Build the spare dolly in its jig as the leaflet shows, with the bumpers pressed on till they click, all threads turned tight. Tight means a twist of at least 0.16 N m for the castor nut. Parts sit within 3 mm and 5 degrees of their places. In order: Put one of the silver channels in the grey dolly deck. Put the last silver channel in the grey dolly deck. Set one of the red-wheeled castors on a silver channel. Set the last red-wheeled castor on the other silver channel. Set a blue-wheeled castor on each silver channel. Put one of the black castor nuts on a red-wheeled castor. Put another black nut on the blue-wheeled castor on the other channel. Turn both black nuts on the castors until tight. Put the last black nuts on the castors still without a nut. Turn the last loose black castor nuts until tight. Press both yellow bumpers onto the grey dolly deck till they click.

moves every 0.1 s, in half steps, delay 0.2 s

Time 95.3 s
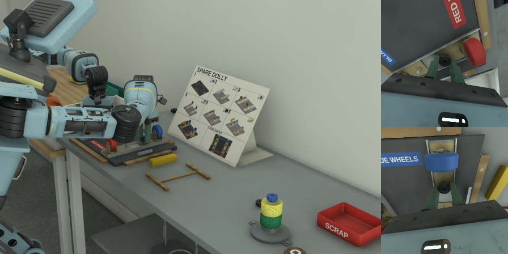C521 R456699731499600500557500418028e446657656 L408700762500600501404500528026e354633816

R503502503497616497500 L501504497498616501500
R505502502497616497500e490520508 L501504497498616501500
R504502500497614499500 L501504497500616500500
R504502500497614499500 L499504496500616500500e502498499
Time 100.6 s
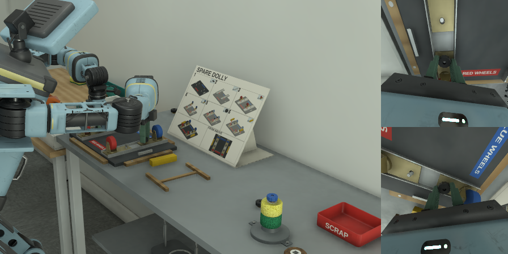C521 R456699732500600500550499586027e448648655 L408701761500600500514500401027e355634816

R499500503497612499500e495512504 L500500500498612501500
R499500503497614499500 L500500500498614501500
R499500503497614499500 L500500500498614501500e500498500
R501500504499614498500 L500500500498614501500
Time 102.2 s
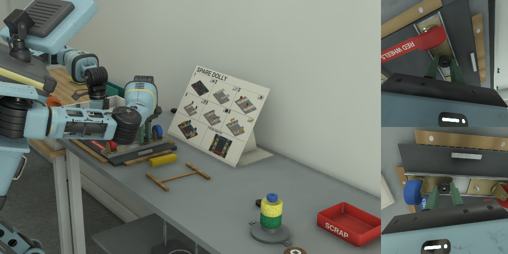C521 R456700732499600502425501434026e446658656 L408701761500600500518499598027e355633816

R502500499497560499500 L500500500500560500500
R502500499497526499500 L500500500500526500500
R500500500498506501500
hold
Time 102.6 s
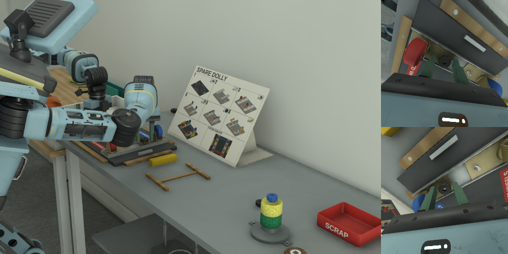C521 R456700732500600501403500474040e446659657 L408701761501600500560499580040e354634816

hold
R500500500500468500500 L500500500500468500500e500492500
R500500500500432500500 L500500500500432500500
R500500500500408500500 L500500500501408502500
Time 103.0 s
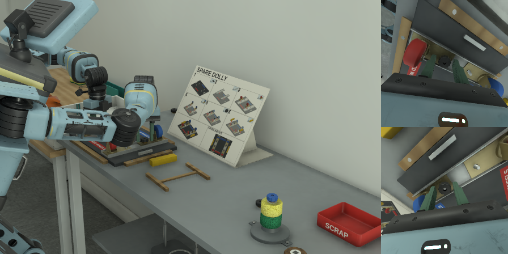C521 R456700732500600500406500466040e446659657 L408701761501600500553499585040e354633816

R500500500501394502500e509474494 L500500500501396502500e502500499
R500500500501388502500 L500500500500390500500
R499498498503388501500 L500500500500386500500
R499500498503386501500 L500500500500384500500e498498501
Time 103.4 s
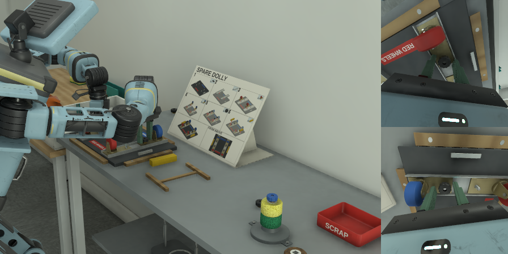C521 R456700732500600500456500410040e447654656 L408701761500600500480499598040e355633816

R500500500501382502500 L500500500500382500500
R501500502501382502500 L500500500500382500500
R498500501501382502500 L500502500500382500500e500500500
R500498500501382502500 L500498500502382499500
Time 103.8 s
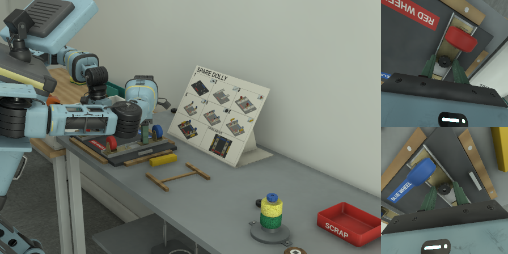C521 R456700732499600500540500408040e447652656 L408701761500600500412500547040e354634816

R500500500501380502500 L500498500501382502500
R500500500503382501500 L500500500500382500500e498502501
R500500500503386501500 L500502500500384500500
R500500500501388502500 L500500500500388500500e498498501
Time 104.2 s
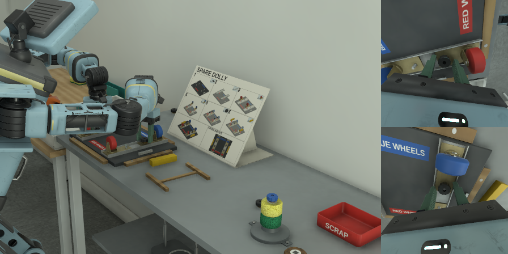C521 R456700732500600499596500474040e448650656 L408701761500600500408499461040e354634816

R500500500501386502500 L500500500500388500500
R500500500501386502500 L500500500500386500500
R502500499501388502500 L500500500501386502500e502498499
R500500500501388502500 L500500500501388502500
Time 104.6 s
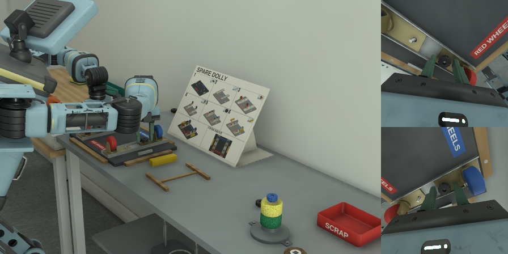C521 R456700732500600499583500555040e448648656 L408701761500600499468499405040e354635816

R500500500503386501500 L502498499502388499500
R500500500503386501500 L500500500502386499500e500500500
R500500500501388502500 L500500500500386500500
R500500500500388500500 L500500500500388500500
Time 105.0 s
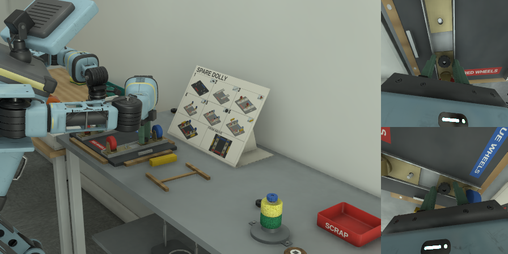C521 R456700732501600500513500599040e449647655 L408701761500600500551500414040e354634816

R500500500500386500500 L500502500501388502500e499498503
R502500499501392502500 L500500500500392500500
R502500499501406502500 L500498500500404500500
R500500500501428502460 L500500500500426500460
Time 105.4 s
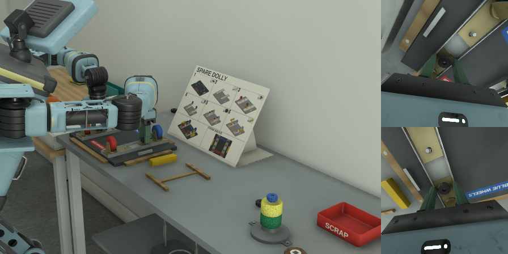C521 R456700732501600500435500576040e449646655 L408701761500600500598500479040e354634816

R499500503500462500500 L500500500500462500500
R501500502500500500500 L500500500500500500500
R500500500500538500500 L500500500500538500500e500492500
R500500500499568498500 L500500500500568500500
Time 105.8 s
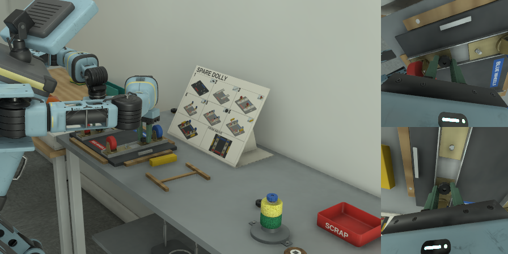C521 R456700732500600500415500553028e449645655 L408701761501600500599499511028e354635816

R500500500499592498500 L500500500500592500500
R500500500499606498500 L500500500500606500500e500498500
R500500500499612498500 L500500500500612500500
R500500500497614499500 L500500500500614500500
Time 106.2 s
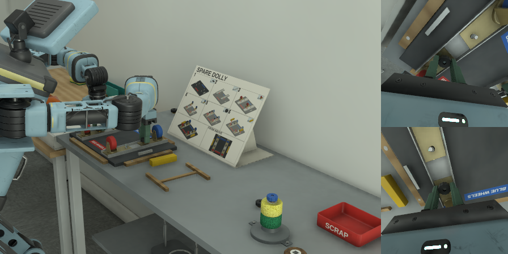C521 R456700732500600501464500593027e449646655 L408701761500600500586500449028e354634816

R500500500497614499500 L500500500500614500500e502496499
R500500500497612499500 L500500500498612501500
R500500500497612499500 L500500500498612501500
R501500502497614499500 L500500500500614500500e502498499
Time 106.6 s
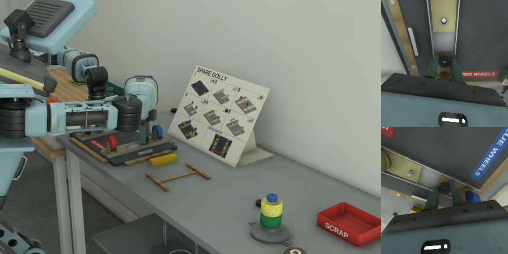C521 R456700732501600500546500589027e448647655 L408701761500600500518500402028e354634816

R501500502499614498500 L500500500500614500500
R501500502499612498500 L500500500498614501500
R501500502499612498500 L500500500498614501500e500500500
R501500502499614498500 L500500500498612501500
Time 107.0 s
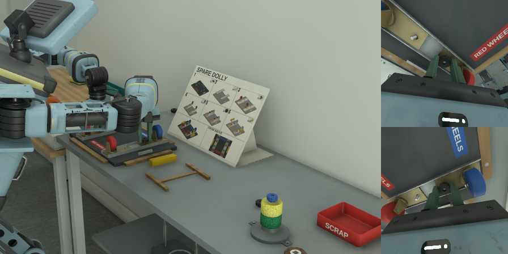C521 R456700732500600499597500524027e448648656 L408701761500600500438500422028e355634816

R501500502499616498500 L500500500498614501500e500494500
R501500502499616498500 L500500500498616501500
R501500502499618496500 L500500500498618501500
R501500502499620496500 L500500500498620501500e498498501
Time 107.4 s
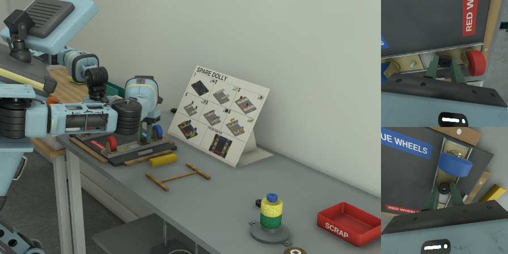C521 R456700732499600500581501441027e448650656 L408701761500600501400500496028e355634816

R501500502499618498500 L500500500498620501500
R501500502499618498500e496516501 L500500500500618500500
R501500502497618499500 L500500500500616500500e500496500
R501500502497616499500 L500500500500616500500
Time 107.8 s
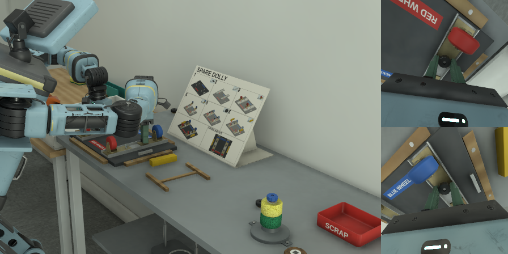C521 R456700732499600500505501400027e448652656 L408701761500600500434500575028e355634816

R501500502497614499500 L500500500500614500500
R501500502497612499500 L500500500500614500500e500496500
R501500502499606498500 L500500500500606500500
R501500502499592498500 L500500500500592500500
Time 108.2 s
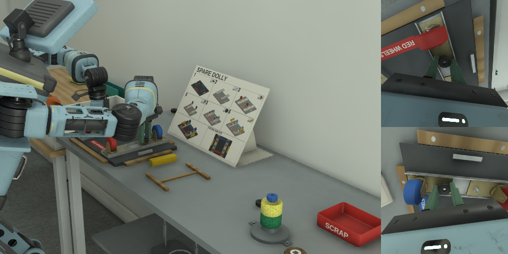C521 R456700732500600500428500431027e447655656 L408701761500600501514499599028e355633816

R500500500500568500513 L500500500500568500512
R502500499500534500500 L500500500500534500500
hold
hold
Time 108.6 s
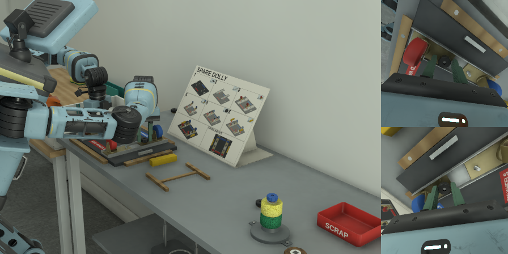C521 R456700732500600501403500474040e446657656 L408701761500600501560499580040e354634816

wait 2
R500500500500468500500 L500500500500466500500
R500500500501432502500 L500500500500432500500e500496500
R500500500501408502500 L500500500500408500500
R500500500501394502500 L500500500500396500500
